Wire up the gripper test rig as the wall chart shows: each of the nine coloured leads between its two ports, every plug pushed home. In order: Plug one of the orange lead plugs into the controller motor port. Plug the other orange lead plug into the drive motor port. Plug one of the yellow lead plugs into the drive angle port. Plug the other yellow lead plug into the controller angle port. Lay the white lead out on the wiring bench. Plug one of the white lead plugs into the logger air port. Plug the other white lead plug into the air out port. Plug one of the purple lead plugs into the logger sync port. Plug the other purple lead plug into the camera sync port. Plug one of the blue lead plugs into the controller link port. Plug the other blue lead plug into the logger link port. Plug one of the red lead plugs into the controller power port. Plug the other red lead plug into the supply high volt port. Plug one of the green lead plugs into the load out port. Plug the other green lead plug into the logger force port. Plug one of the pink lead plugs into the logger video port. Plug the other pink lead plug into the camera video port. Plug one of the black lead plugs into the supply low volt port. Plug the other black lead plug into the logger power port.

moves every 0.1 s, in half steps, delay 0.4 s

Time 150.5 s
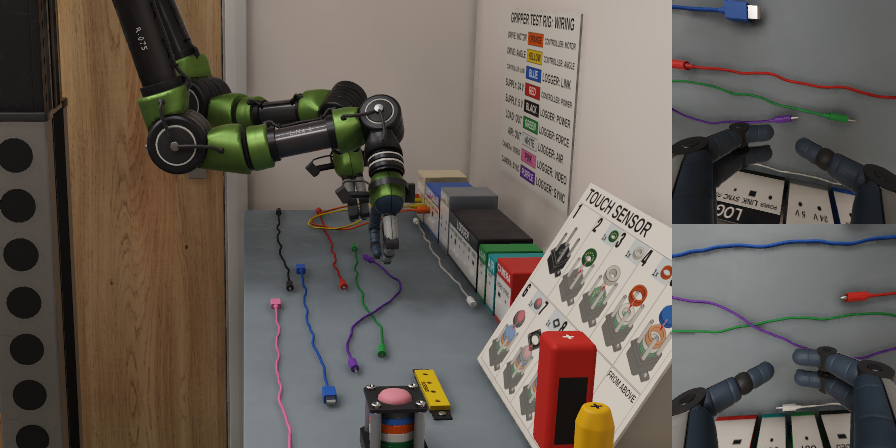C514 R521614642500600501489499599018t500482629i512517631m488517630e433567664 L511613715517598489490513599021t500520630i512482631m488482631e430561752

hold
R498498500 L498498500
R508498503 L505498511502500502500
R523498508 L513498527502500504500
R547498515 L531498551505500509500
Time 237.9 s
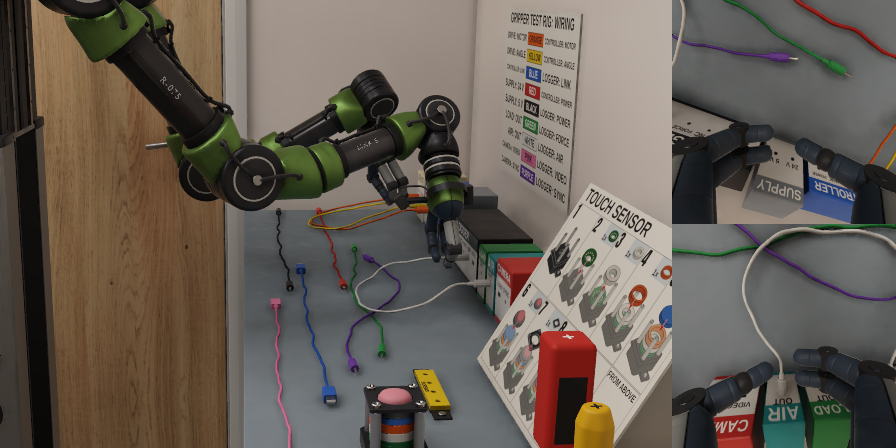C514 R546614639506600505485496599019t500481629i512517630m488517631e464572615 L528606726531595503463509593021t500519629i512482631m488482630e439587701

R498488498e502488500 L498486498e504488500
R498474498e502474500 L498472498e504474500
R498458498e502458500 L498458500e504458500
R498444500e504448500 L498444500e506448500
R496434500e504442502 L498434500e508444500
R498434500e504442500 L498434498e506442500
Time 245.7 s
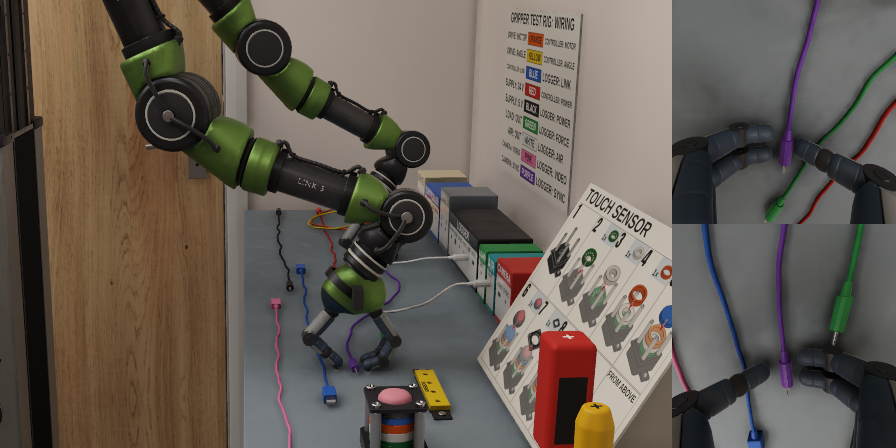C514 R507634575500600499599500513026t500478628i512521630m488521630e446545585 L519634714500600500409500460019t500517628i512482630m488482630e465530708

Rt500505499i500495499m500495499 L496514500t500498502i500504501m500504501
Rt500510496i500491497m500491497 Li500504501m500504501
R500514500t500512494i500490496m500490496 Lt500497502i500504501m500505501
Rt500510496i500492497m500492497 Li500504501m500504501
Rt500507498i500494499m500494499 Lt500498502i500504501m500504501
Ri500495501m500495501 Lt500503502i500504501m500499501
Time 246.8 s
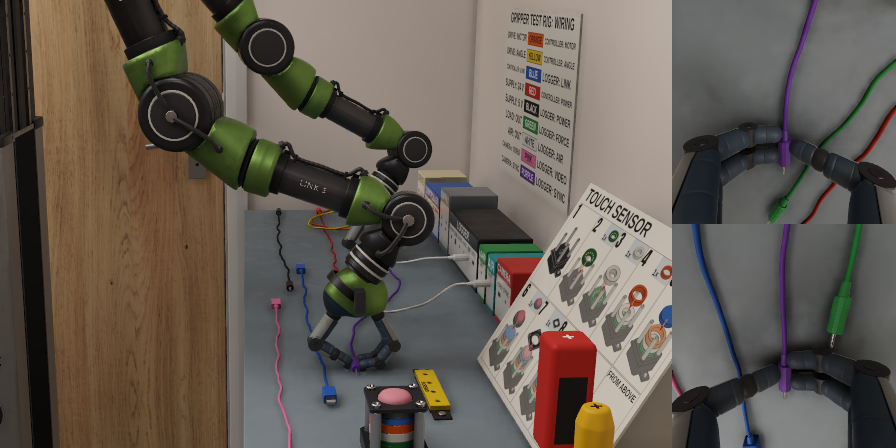C514 R508635575500600500599500513006t500489624i512511626m488512626e447545585 L520635714500600500409500459008t500514627i512490630m488488630e466529709

Rt500507497i500493498m500492498 Lt500491496
R494508500
hold
hold
hold
hold
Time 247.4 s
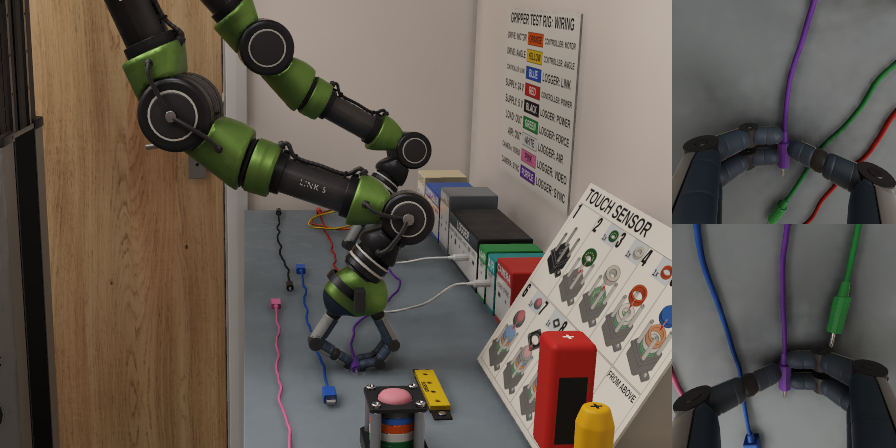C514 R508635575500600500599500513005t500489625i512511627m488511628e447545585 L520635714500600500409500460005t500511625i512490628m488489628e466529709

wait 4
R494506500m500493498
R494502500t500502500i500498500m500497500
R494500500t500495503i500504502m500504502
Rt500492504i500507503m500507503
R496500500t500492504i500507503m500507503
Rt500492504i500507502m500507502
Rt500493504i500506502
Rt500493503m500504501
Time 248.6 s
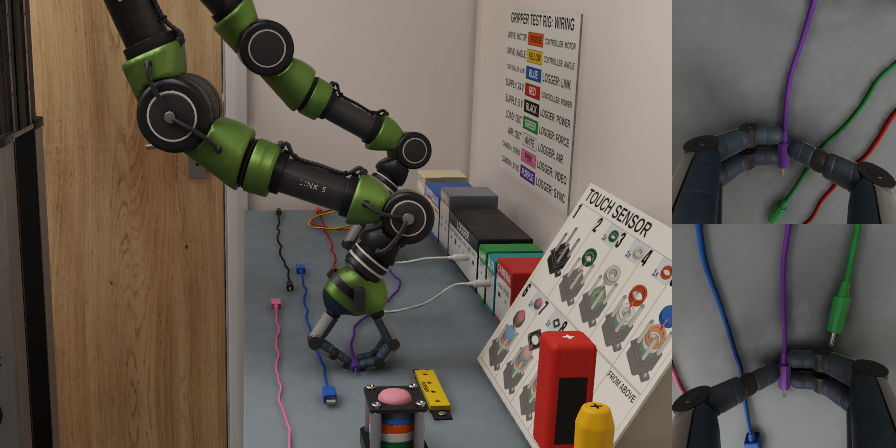C514 R508635575500600500599500513010t500486626i512513629m488513629e446545585 L520635714500600500409500460005t500511625i512490628m488489628e466530708

Rt500494504
Rt500494504m500499500
Rt500499501i500499499
Rt500503499i500496498m500496498
Rt500506497i500494497m500495497
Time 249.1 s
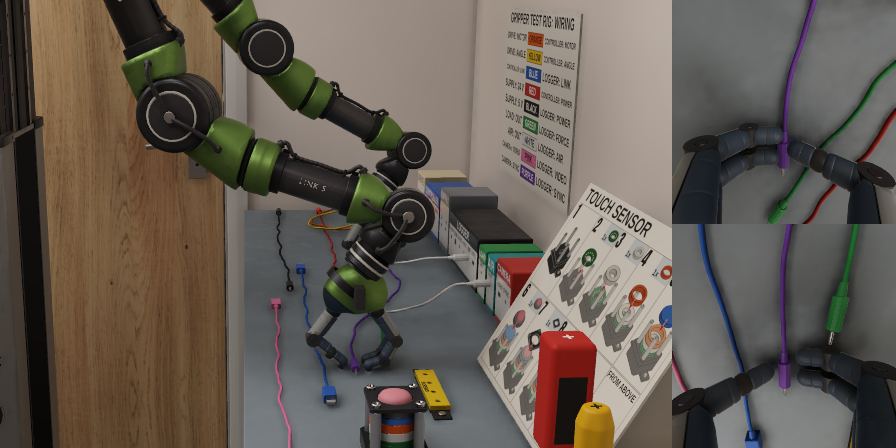C514 R508634575500600500599500513021t500482628i512520631m488520631e446545585 L520635714500600500409500460005t500511625i512490628m488489628e466530708

Rt500498501i500499500m500499500
R498502502500500498500t500492503i500504501m500505501
R498496502500500494500t500489504i500506502
R496494502500502490500t500490504
R496490500499506486500t500491503
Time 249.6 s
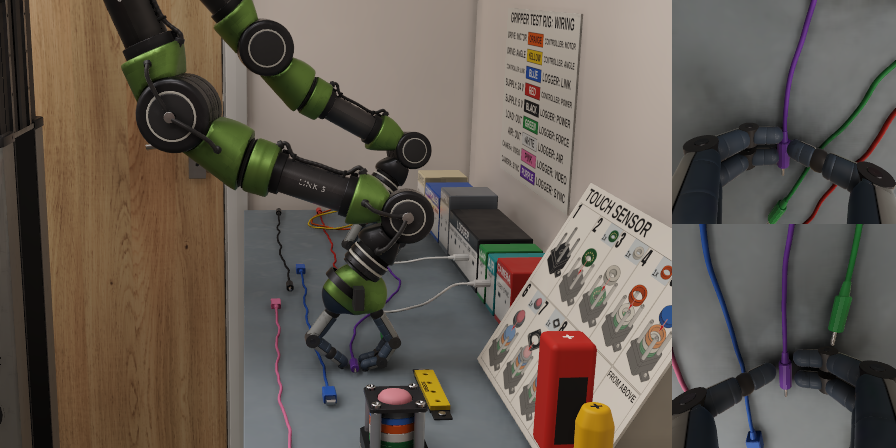C514 R507635575500600500599500513014t500485627i512516629m488516629e446545585 L520635714500600500409500460005t500511625i512490628m488489628e466530708

R498492498499510488500
R500498498500512494500
R502506498502512500500t500499501
R502514500502508508500t500503500
R502518500501504512500t500504500
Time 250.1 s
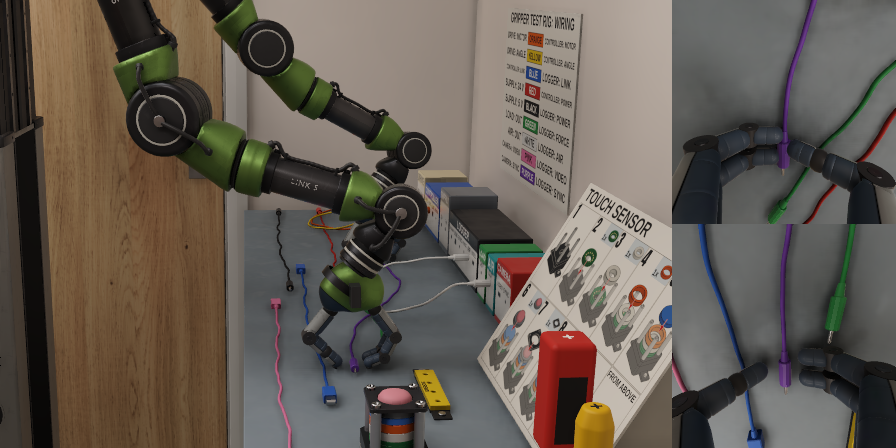C514 R507633575505600499599495511030t500474630i512522631m488522630e442546585 L520635714500600500409500460005t500511625i512490628m488489628e466530709

R502520500502502510500t500504500
Rt500504500 L490510498
R502516500500500502500
Rt500503502
R500514500t500501501i500498500m500498500
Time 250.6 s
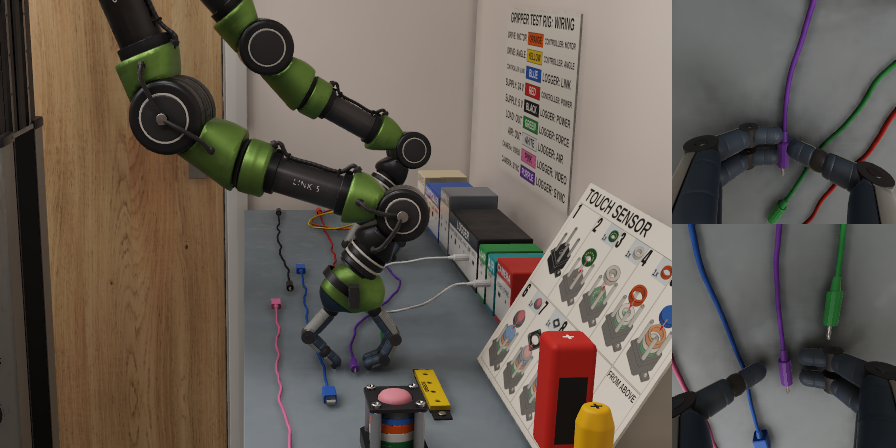C514 R507634575501600500600499505030t500475629i512522631m488522630e446545584 L519635714501600500409501460005t500511625i512490628m488489628e466529709

Rt500504499i500495499m500496499
Rt500506498i500494498m500494498
Rt500505499i500496499
Rt500506498i500494499m500494499
R496510500t500508497i500492498m500492498
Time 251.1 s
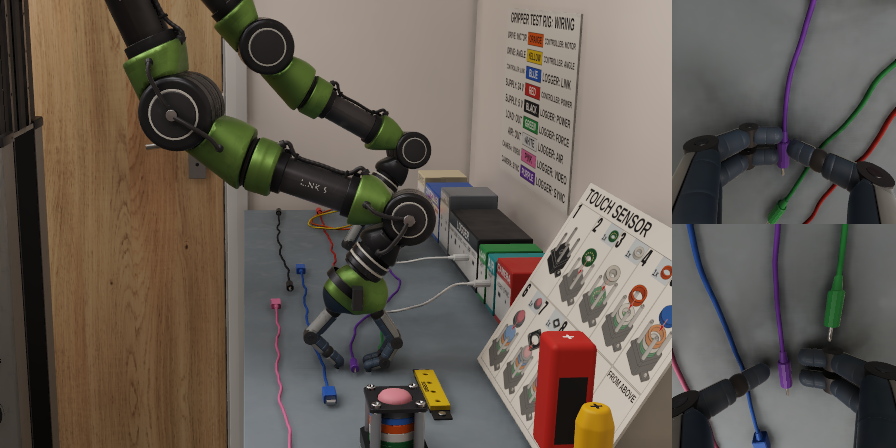C514 R508635575499600500600501505025t500478627i512520630m488520630e447544584 L520635714500600500409501460005t500511625i512490628m488489628e466529709

Rt500508497i500492498m500492498
Rt500507498i500493499m500493499
Ri500494500
Rt500506498m500494499
Rt500507498i500494499m500493499
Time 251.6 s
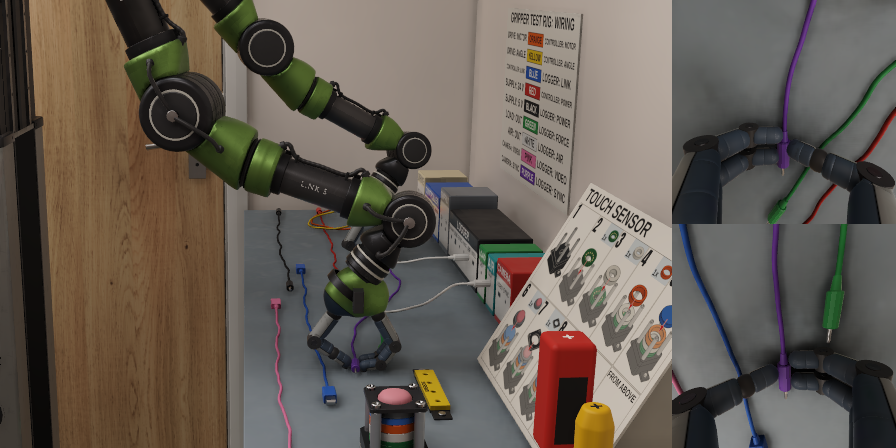C514 R508635575500600500600500505008t500487624i512512626m488512626e447544584 L520635714500600500409500460005t500511625i512490628m488489628e466530709

hold
Rt500508497i500493498
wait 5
R496506500t500507497i500494498
R496502500t500501500i500499500m500499500
R496500500t500495503i500505502m500505502
R496500500t500492504i500508503m500507503
Rt500492505i500508503m500507503
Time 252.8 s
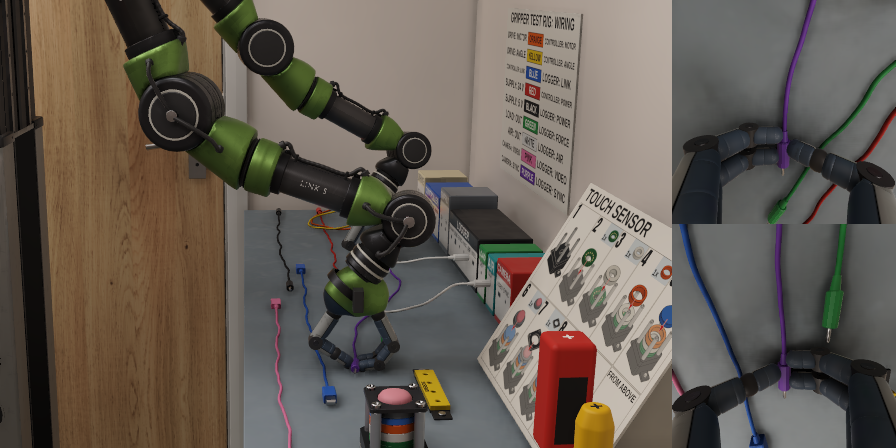C514 R508635575500600500600500505005t500489625i512510628m488511628e447544584 L520635714500600500409500460005t500511625i512490628m488489628e466529709

Rt500492504i500507502m500506502
Rt500493504i500505502m500505502
Rt500493504
Rt500493504m500503501
Rm500502501
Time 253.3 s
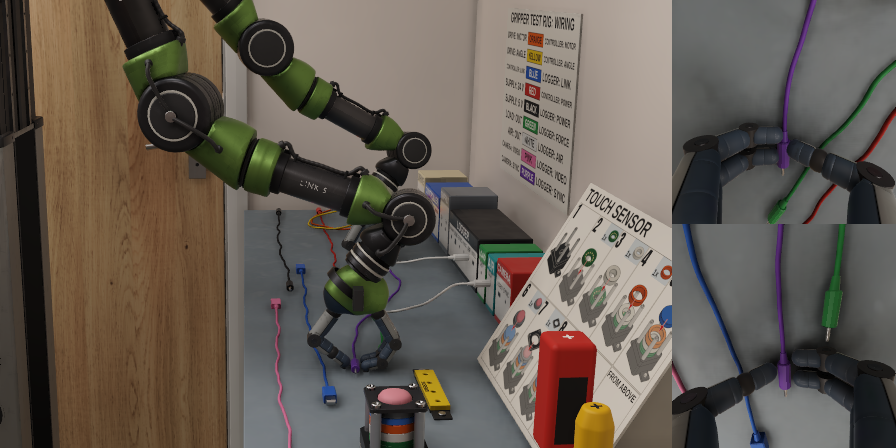C514 R508634575500600500600500505017t500484628i512518630m488517630e447545584 L520635714500600500409500460004t500511625i512490628m488489628e466530709

Rt500493504
Ri500501501m500500501
Rt500489503i500504500m500504500
R494504500500500498500t500489503
R494500500500500494500t500489503i500504500
R494496500499502488500t500491503i500500499m500500499
R494492500499504486500m500498499
R496496500498508490500t500496503i500498500
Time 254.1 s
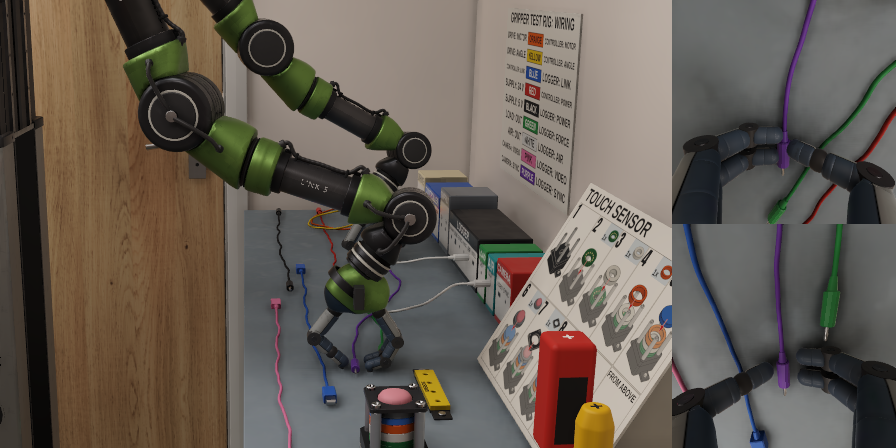C514 R508634575500600500600500505023t500481629i512520631m488520631e447544584 L520635714500600500409500460004t500511625i512490628m488489628e466530708

R498504500500508496500t500499502
R502512498502506504500t500501501i500499500
R502520500502504510500t500502500
R502522500502502510500t500503500
R502522500502500508500t500503500
